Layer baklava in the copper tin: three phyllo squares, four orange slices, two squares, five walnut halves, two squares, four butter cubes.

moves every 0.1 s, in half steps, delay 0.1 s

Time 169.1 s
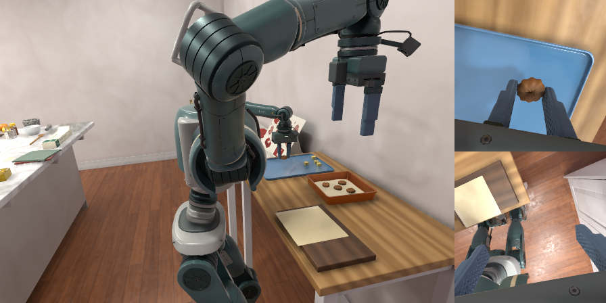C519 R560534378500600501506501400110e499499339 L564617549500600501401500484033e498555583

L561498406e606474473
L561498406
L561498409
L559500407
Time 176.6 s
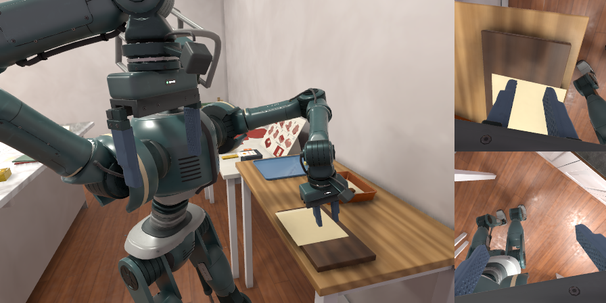C519 R478534336500600501448501414110e405499338 L562607405521597514403523488035e569538469

L469510499503466485500e489488460
L470510501503466485500
L470508501504466486500
L468508502504468486500
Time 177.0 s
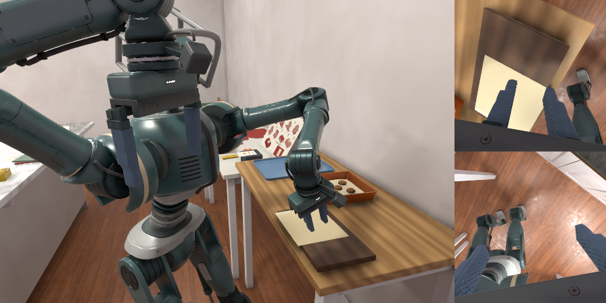C519 R478534336500600501448501414110e405499338 L555609405527593523413534465035e566536461

L467508500503468488500
L467510500504466486500
L469510499504466486500
L470510501503466485500
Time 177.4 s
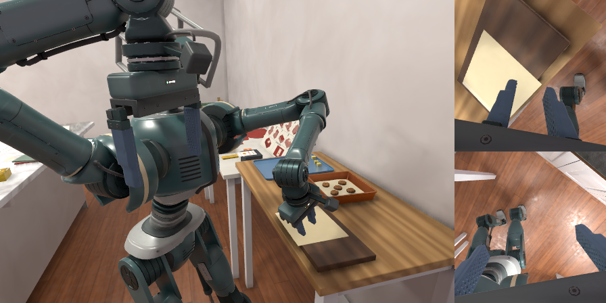C519 R478534336500600501448501414110e405499338 L548611405530589533428544447035e564536452

L471514505504466486500
L473522508504466486500
L478532515503470488500
L492542522501480492500
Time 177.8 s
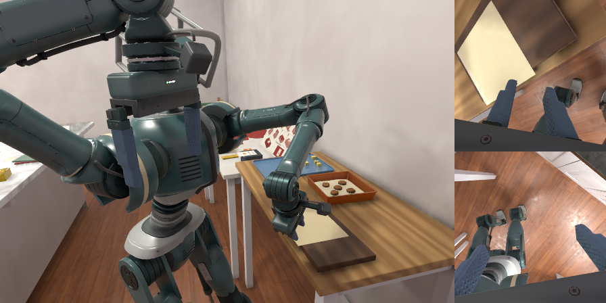C519 R478534336500600501448501414110e405499338 L542615406530585543448552433035e560539444

L504548525502490496500
L508532517502496499500
hold
L500500500
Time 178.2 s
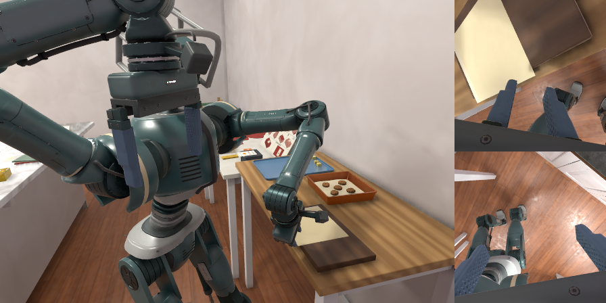C519 R478534336500600501448501414110e405499338 L543623410529584546455555430035e561543443

hold
L501502502
L507518509
L513536520
L514540524
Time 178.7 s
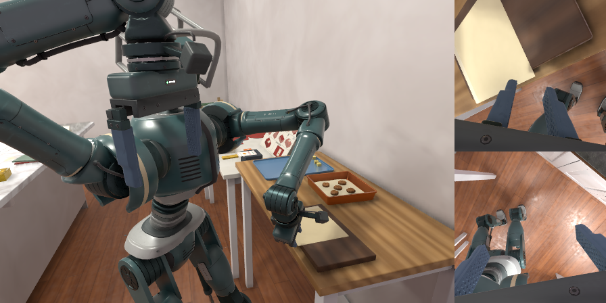C519 R478534336500600501448501414110e405499338 L543624411529584546455554429035e561544443

L513536520
L512532519
L511528517e505506509
L508518514
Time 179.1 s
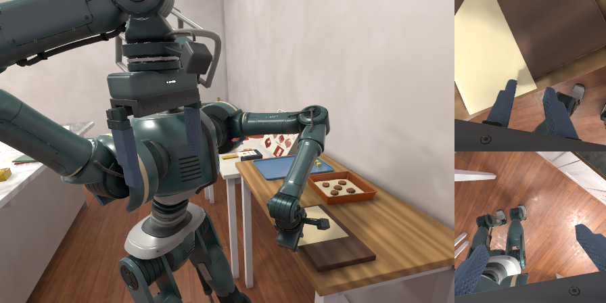C519 R478534336500600501448501414110e405499338 L546632415529584546455555430035e563548446

L506504508
L504490505
L502482503
L502478503
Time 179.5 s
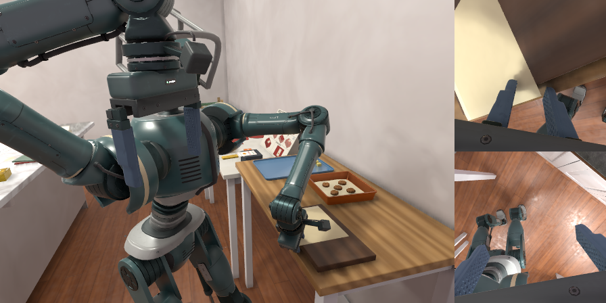C519 R478534336500600501448501414110e406499338 L548634418529584546455554430035e564548447

L502480503
hold
hold
L500500500
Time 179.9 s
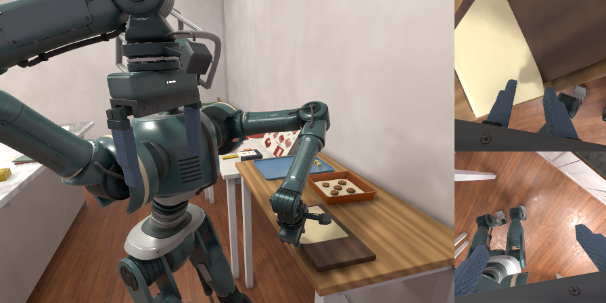C519 R478534336500600501448501414110e406499338 L548630418529584546455554429035e564545449

L500500500500500500495
hold
hold
L500500500500500500495
hold
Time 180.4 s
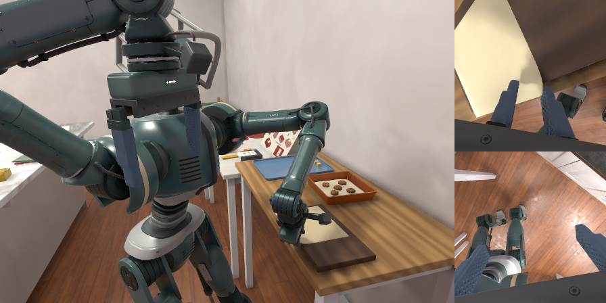C519 R478534336500600501448501414110e406499338 L548630418529584546455554429030e564545449

L500500500500500500495
hold
L500500500500500500495
hold
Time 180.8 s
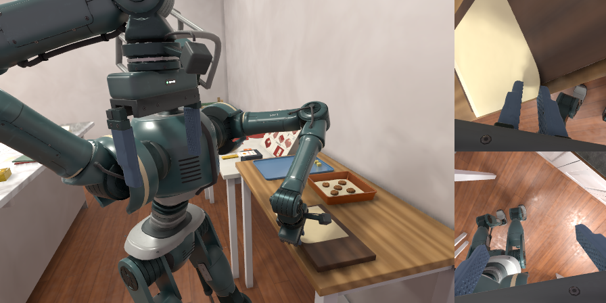C519 R478534336500600501448501414110e406499338 L548630418529584546455554429020e564545449

L500500500500500500496
hold
L500500500500500500497
hold
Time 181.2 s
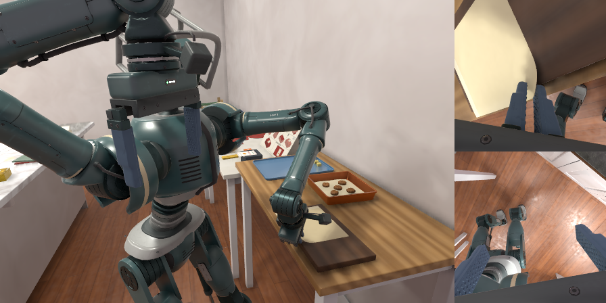C519 R478534336500600501448501414110e406499338 L548630418529584546455554429010e564545449

L500500500500500500497
hold
hold
hold
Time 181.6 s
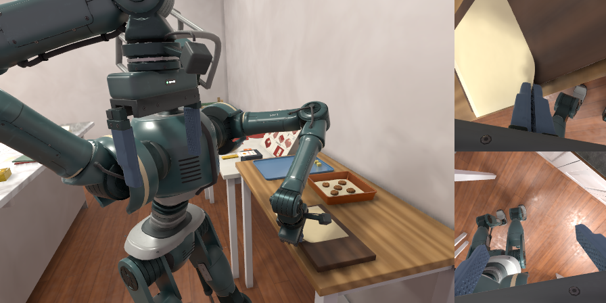C519 R478534336500600501448501414110e406499338 L548630418529584546455554429002e564545449

hold
L507470512500500500505
L515440526
L520424532
L522420534
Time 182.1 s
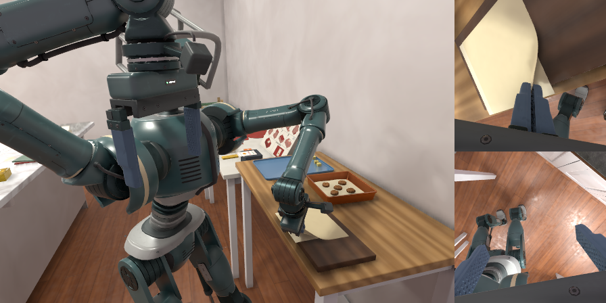C519 R478534336500600501448501414110e406499338 L550622422529584545454554429002e565541453

L521416529500500500500
L518412526
L513406520498500501500
L510398515497500502500e486440550
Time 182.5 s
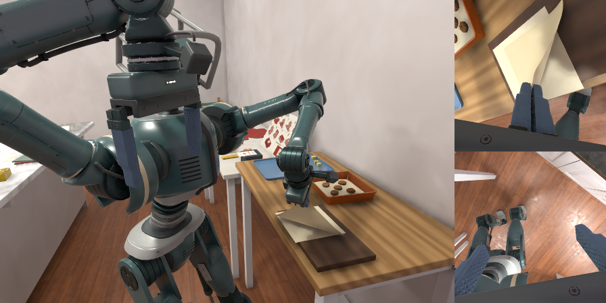C519 R478534336500600501448501414110e406499338 L554603428529584545454554429002e565530466

L505392506495500504500e471424541
L501388502495500504500e459416535
L506392508495498504500e458428543
L516398520495500504500e458440556
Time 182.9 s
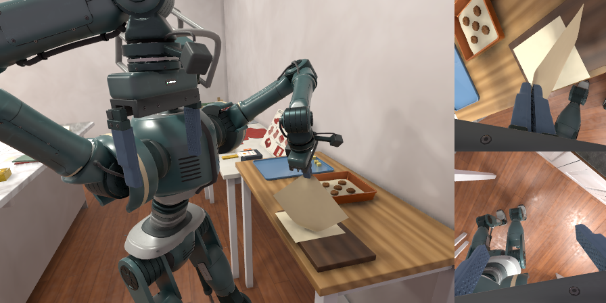C519 R478534336500600501448501414110e405499338 L555580429527587542453550427002e560515476

L539422546495502504500e468464576
L556450571495502504500e485496594
L566478583e497522599
L569494588498502501500e500538594
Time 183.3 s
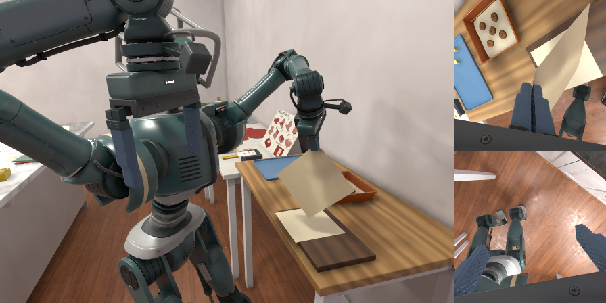C519 R478534336500600501448501414110e405499338 L564565441525589538451545425002e553507492

L571498589e498544591
L569500591500502500500e494546586
L569500591498502501500e489548580
L571500589498502501500e485548571
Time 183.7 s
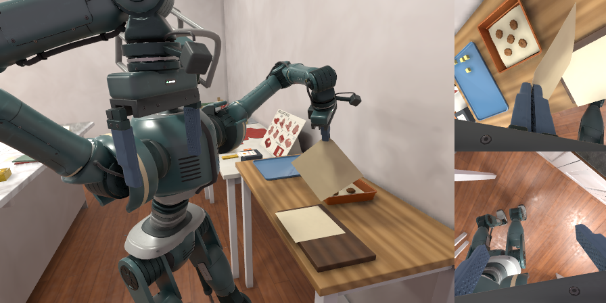C519 R478534336500600501448501414110e405499338 L579565460524590536449543426002e553517512

L569500588e486552562
L569500588500504500500
L571500589
L572500591499502498500
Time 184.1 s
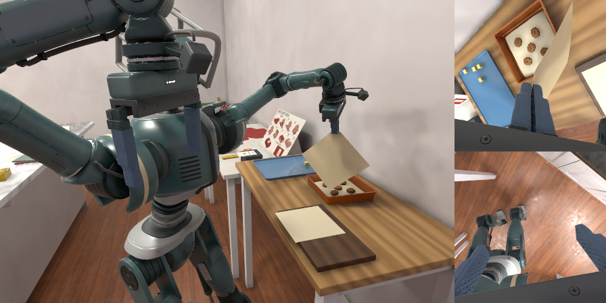C519 R478534336500600501448501414110e405499338 L593565479523591534447541426002e549528526

L572500591499502498500
L571498589498502501500
L571498589
L572498588500502500500e496510508
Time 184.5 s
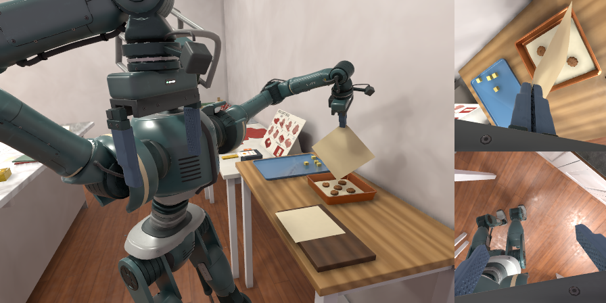C519 R478534336500600501448501414110e405499338 L608565498523592531445539426002e547536533

L571498589500504500500e501504502
L569498588e506504495
L561498577499502498500
L550498560
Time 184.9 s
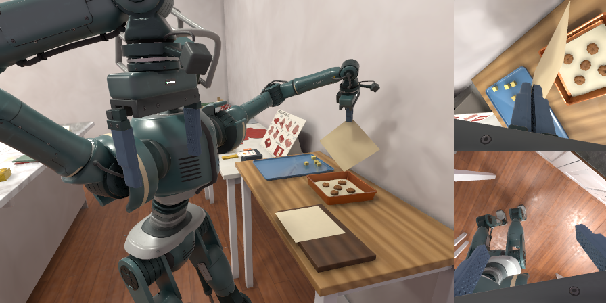C519 R478534336500600501448501414110e405499338 L623565517522593530444537426002e547538534

L530496532
hold
hold
hold
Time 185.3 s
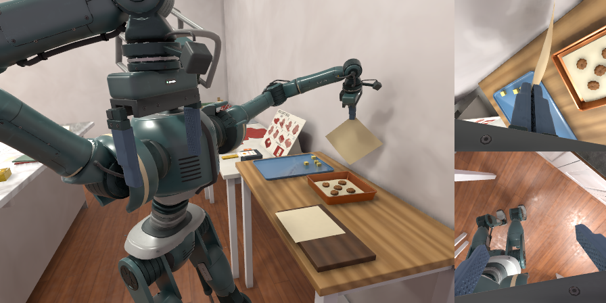C519 R478534336500600501448501414110e405499338 L628565523523593530444537426002e548537532

L500500500
hold
hold
hold
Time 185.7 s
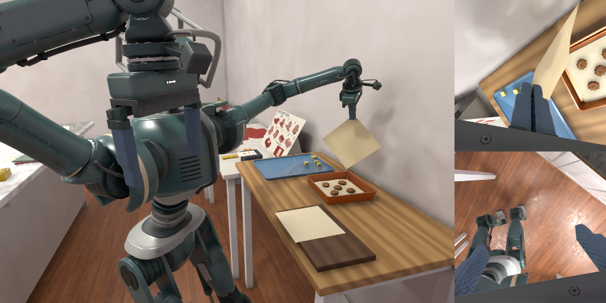C519 R478534336500600501448501414110e405499338 L628565523523593530444538426002e548537532

hold
hold
hold
hold
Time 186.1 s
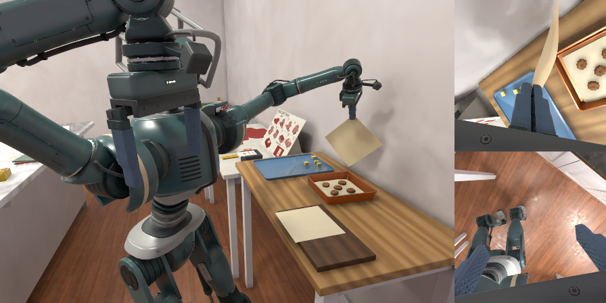C519 R478534336500600501448501414110e405499338 L628565523523593530444538426002e548537532

hold
hold
hold
hold
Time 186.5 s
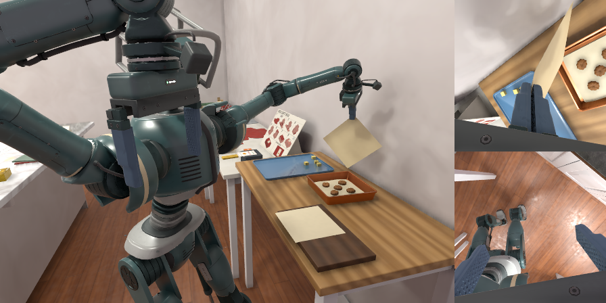C519 R478534336500600501448501414110e405499338 L628565523523593530444538426002e548537532

hold
hold
hold
L497526500503500498500
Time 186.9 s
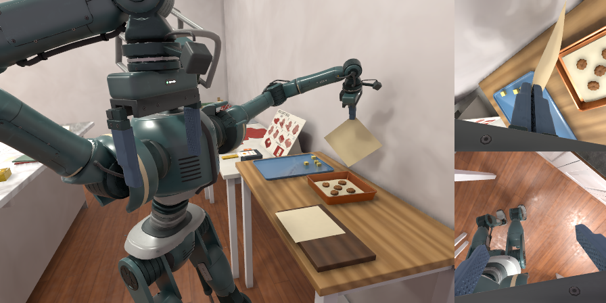C519 R478534336500600501448501414110e405499338 L628565523523593530444538426002e548537532

L490554497508500497500
L477568480506500498500
L465568459503500498500
L459566448
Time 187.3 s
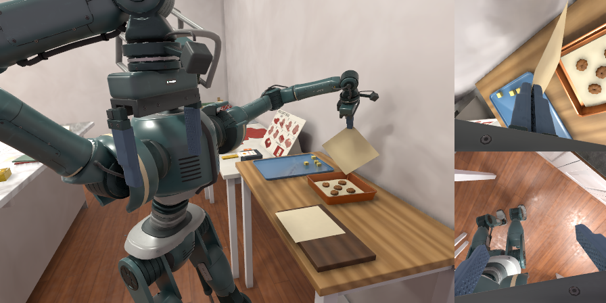C519 R478534336500600501448501414110e405499338 L624576520525591533445542428002e546542535

L459566448502500499500
L459568448502500499500
L459568448502500499500
L461566447502500499500
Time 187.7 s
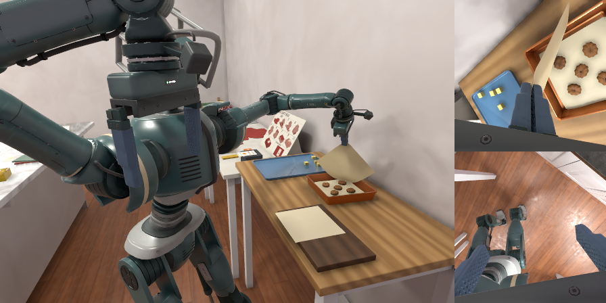C519 R478534336500600501448501414110e405499338 L616590509527590535445544429002e544548538

L462562449
L463560453502500499500
L465556456e511512494
L467554458
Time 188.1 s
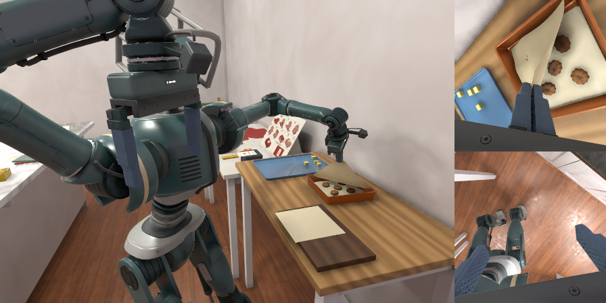C519 R478534336500600501448501414110e405499338 L607603499528589537446546430002e545549537

L468556459500502500500
L472552461
L474550467
L479546473500500500500
